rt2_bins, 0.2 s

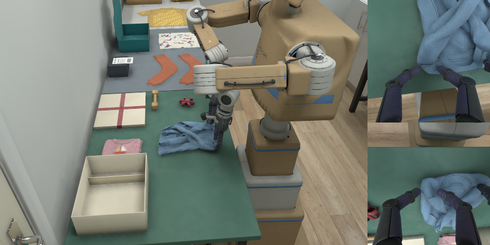R 262 -99 847, 14 8 -99, -1 100 8, 34, tips 0 -25 146, 0 25 146. L 252 52 840, 14 -7 -99, -1 -100 6, 36, tips 0 27 146, 0 -26 147. Base. Camera 393 1047 1694, -1 -80 -60, -100 2 -1

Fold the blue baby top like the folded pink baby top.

0 127 128 119 128 128 128 187 128 128 128 128 128 128 128 128 119 128 128 128 183 128 128 128 128 128 128 128 128 128
